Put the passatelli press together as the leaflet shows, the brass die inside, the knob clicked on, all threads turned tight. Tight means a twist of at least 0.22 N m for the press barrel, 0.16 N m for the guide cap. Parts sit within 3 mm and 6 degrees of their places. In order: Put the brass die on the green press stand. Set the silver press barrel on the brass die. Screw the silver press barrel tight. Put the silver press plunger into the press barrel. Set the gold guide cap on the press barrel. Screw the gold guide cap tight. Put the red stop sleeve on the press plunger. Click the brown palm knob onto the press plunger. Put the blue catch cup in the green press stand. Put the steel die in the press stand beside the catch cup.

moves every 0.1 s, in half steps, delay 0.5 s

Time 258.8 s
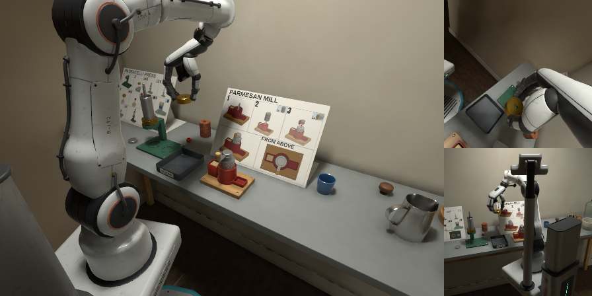C531 R461568460502600499405502531049t522530677i535601678m508601678r486561579l469560572e445508363

R417466558503478503500
R433470547501480502500
R445478539501484502500
R461496527502490501500t501521495i497488497m501490497
R479506515502494501500
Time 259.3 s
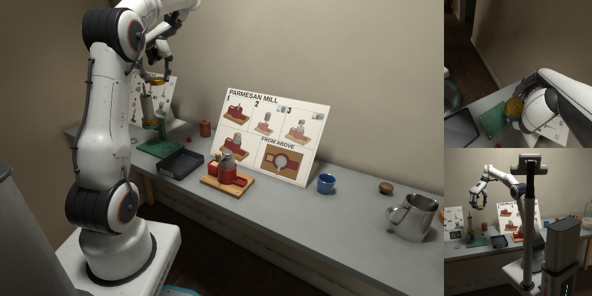C531 R434557480501600499400501505049t522530677i535601678m508601678r486561579l469560572e444515384

hold
R501498498
R501496496501500502500
hold
hold
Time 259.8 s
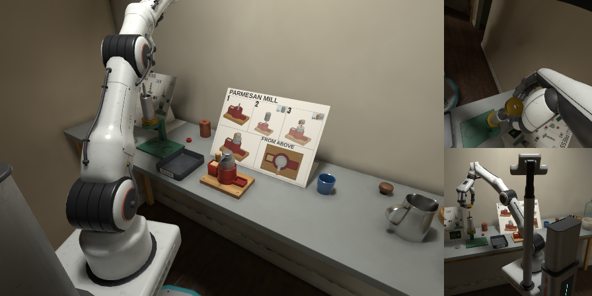C531 R418553491501600499401501490049t521530677i534600678m509601678r486561579l469560572e440528405

hold
hold
R504496495
R504496493
hold
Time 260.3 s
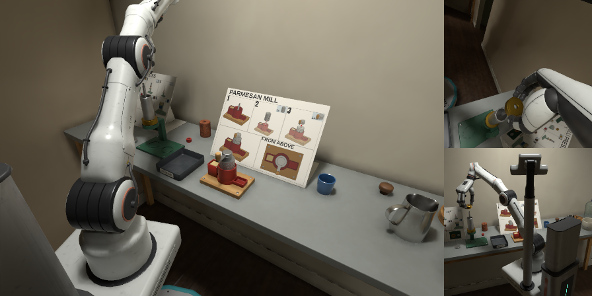C531 R417553491500600500401500489049t521530676i533600678m509601678r486561579l469560572e440529405

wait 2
R501498496
R503502497t503521496i499489498m500491498
R503506497
R502508499
R501506498
R501506496
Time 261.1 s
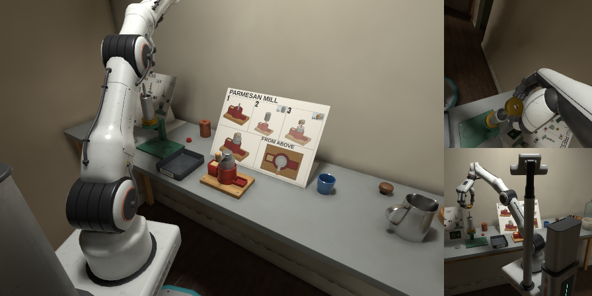C531 R418553491500600500401500489049t521530676i533600678m509601678r486561579l469560572e440528405

R501508496502500501500
R503508497
R503506497
R503506497
R501508496
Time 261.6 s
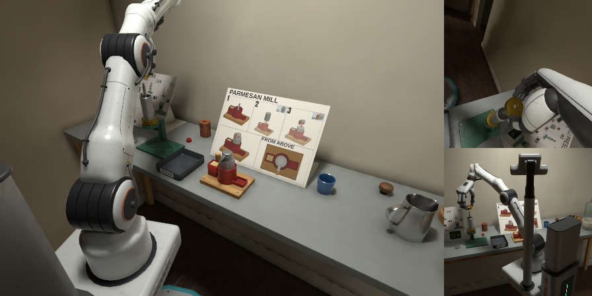C531 R418555491500600500401500489050t521530676i534601678m509602678r486561579l469560572e440528404

R501506498
R501506498
R501508496
R501508496
R503506497
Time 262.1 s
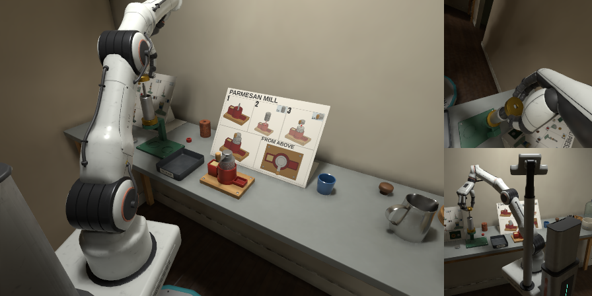C531 R418558491500600501401500489050t521530676i534601678m509602678r486561579l469560572e440526402

R501506498
R501506496
R501506496
R501506496
R501506498
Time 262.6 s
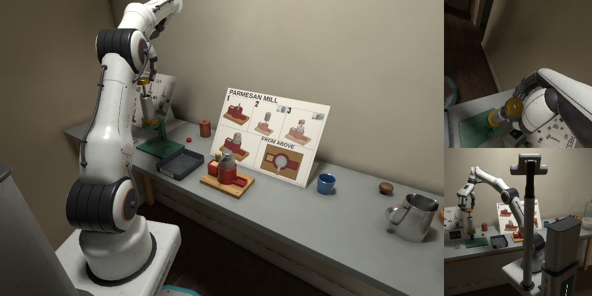C531 R418561491500600501401500489050t521530676i534601678m509602678r486561579l469560572e440525401

R501508498
R503508497
R501506496
R501506496
R501508498
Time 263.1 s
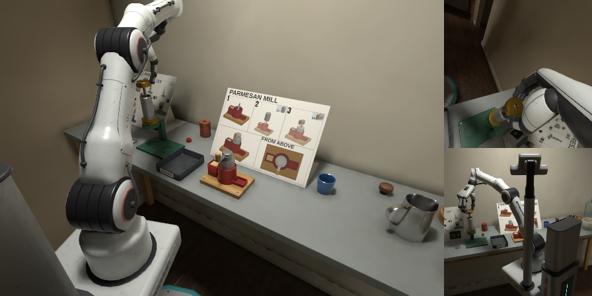C531 R418564491500600501401500489050t521530676i534601678m509602678r486561579l469560572e440524400

R501506498
R501502496
hold
hold
R502498499
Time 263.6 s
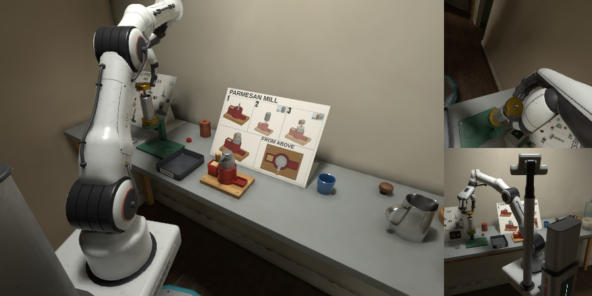C531 R418567491500600501401500489050t521530676i534601678m509602678r486561579l469560572e440523399

R501512498
R501528496
R501526496
R501516496
R501512496
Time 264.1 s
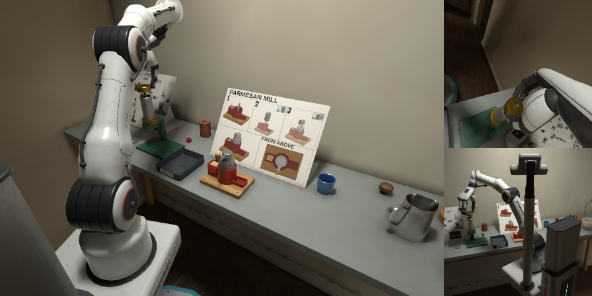C531 R418568491500600501401500489050t521530676i534601678m509602678r486561579l469560572e440523399

R501510498
R501504498
hold
hold
R501496498
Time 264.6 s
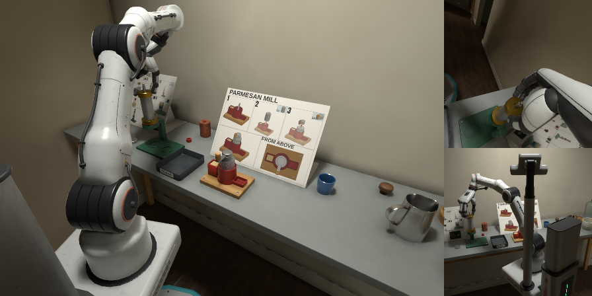C531 R418575491500600500401500489050t521530676i534601678m509602678r486561579l469560572e440522398

hold
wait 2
R501500496500524500500
R501502496500548500500
R501504496502568499500
R501504496502580499500t504520496
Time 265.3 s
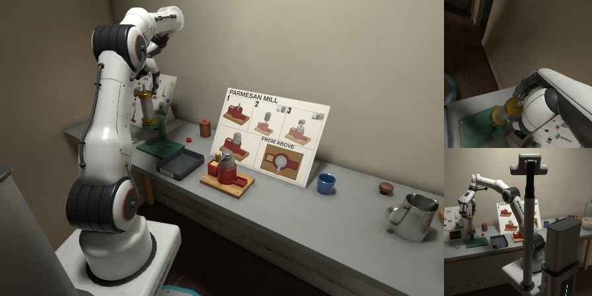C531 R418575491499600501401499489049t521530677i534600678m509601678r486561579l469560572e440523398

R501502496502582499500
R501504496502576499500
R502504494503572497500
R502504494503568497500
R502504494503560497500
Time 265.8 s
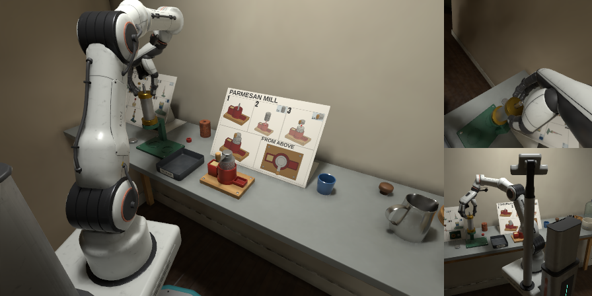C531 R418575491500600500404500528049t521530676i534600678m509601678r486561579l469560572e439516387

R501504496501558496500
R501504496501556496500
R502504494501554498500
R502504494499552498500
R501504496499552496500
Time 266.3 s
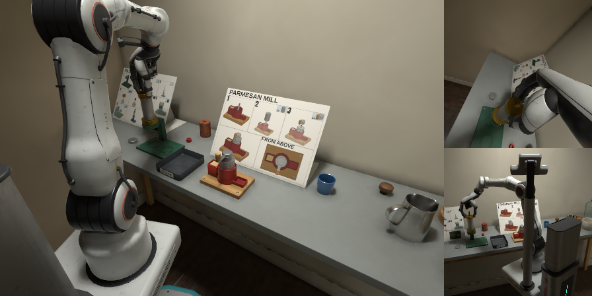C531 R418575491499600500444499583049t521530677i534600678m509601678r486561579l469560572e435507365

R501506496499556496500
R501504496499558498500
R501504496497558497500
R501504496497564497500
R501504496497578497500
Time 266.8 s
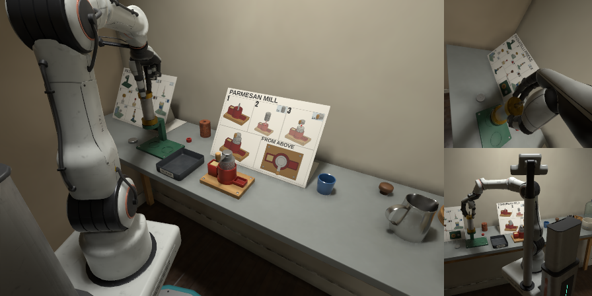C531 R418575491499600501492499600049t522530676i534601678m509601678r486561579l469560572e433506356

R501504496497586497500
R501504496497588497500
R501504496497588497500
R501504498495584496500
R502504499494582498500
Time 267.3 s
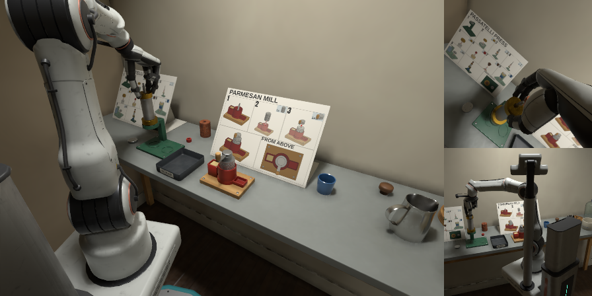C531 R418575491499600501549499587049t523530677i534601678m509601678r486561579l469560572e431506358

R503502497496572499500
R503502497496562499500t500519497
R501504498496542501500t500509499i499495499m500496499
R499504498498518501500t500501500i500501500m500501500
R499504496500500500500t501499500m500501500
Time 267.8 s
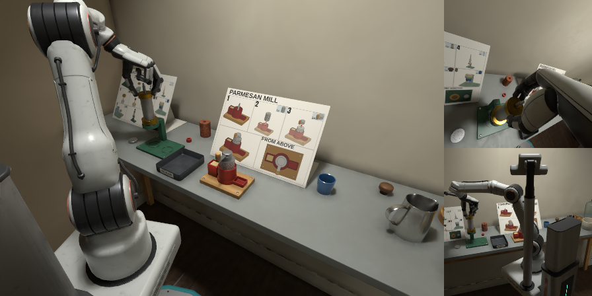C531 R418575491500600501597499524049t523530677i534600678m509601678r486561579l469560572e422512377

R499504496500494500500t501499500i500502500m500501500
R501502498498480501500t500498500i500502500m500502500
R502500499498460501500t500497500i500503500m500503500
R501498496500440500500t499494500i499507500m500507500r500499502l500499502
R502496494502428501500t499497500i499505500m500505500r500497509l501497508
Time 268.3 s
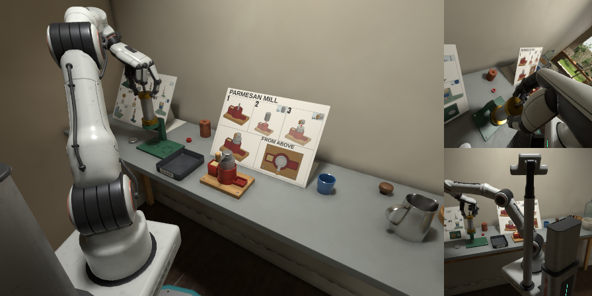C531 R418576491500600501599500485052t522529677i535602678m509602678r486561579l469560572e417521393

R502496494503420503500r500498506l500498505
R501496496503414503500r500499504l501498508
R501494496503412503500r500500503l501499506
R502494494503414503500t499500500l501498504
R504494495503420503500r500500503l500500502
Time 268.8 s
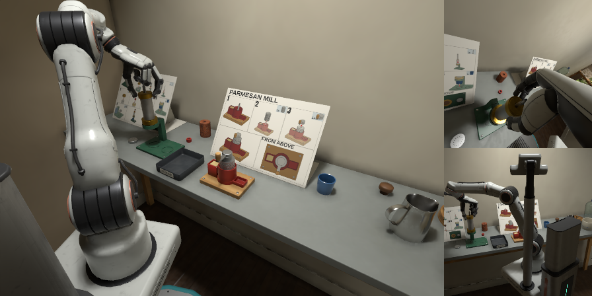C531 R418577491501600499598500521063t522524677i534608678m509608678r486560581l469559573e420516385

R503496497503428503500r500500503
R502496499503436503500
R505496497503442503500r500500503
R505496497503446503500r500499502
R504496499503448505500
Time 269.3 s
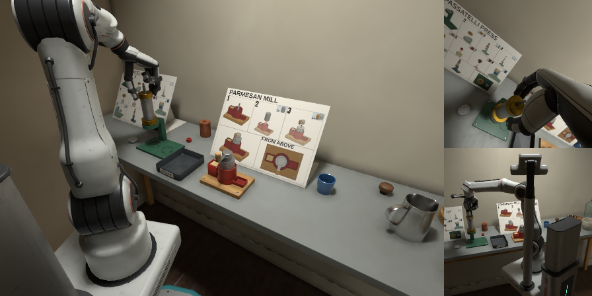C531 R418577490501600498546502589065t521523677i534609678m509610678r486558590l469555584e430506360

R504498499503446505500
R504496499501446502500
R502496499501446502500
R502496499501444504500
R502498499499440504500
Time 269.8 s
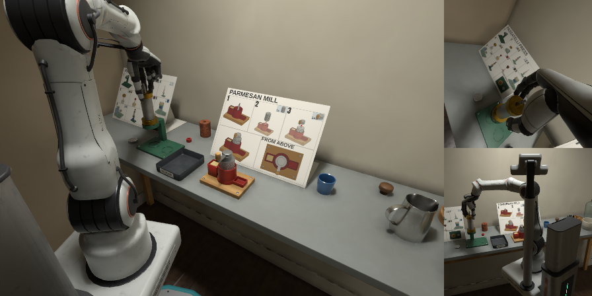C531 R418576490501600499493501600065t521523677i534609678m509610678r486557594l469556584e433506356

R502498499499440502500
R502498501499436502500
R502498501499428504500
R502500499497424503500
R502500499497422503500
